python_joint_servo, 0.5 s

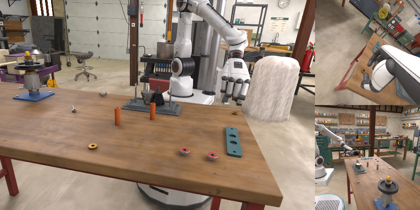R joints -61 -9 130 -55 45 64, 359 367 43, 1 0 -100, 97 26 1, 16, tips 24 40 154, 25 93 157, 9 62 105, -14 57 94, -31 56 85. Torso joints 357. Base. Camera 1264 429 334, -84 -41 -35, -46 89 5
arm.servo_j([-1.059, -0.157, 2.273, -0.966, 0.790, 1.112])
arm.gripper.move(0.016)
arm.move_thumb(0.024, 0.040, 0.154)
arm.move_index(0.025, 0.093, 0.157)
arm.move_middle(0.009, 0.062, 0.105)
arm.move_ring(-0.014, 0.057, 0.094)
arm.move_little(-0.031, 0.056, 0.085)
torso.move(0.357)
base.move(0.000, 0.000, 0.000)

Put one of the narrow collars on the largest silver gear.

arm.servo_j([-1.032, -0.069, 2.292, -1.032, 0.685, 1.239])
arm.move_ring(-0.014, 0.057, 0.093)
arm.move_little(-0.030, 0.056, 0.085)
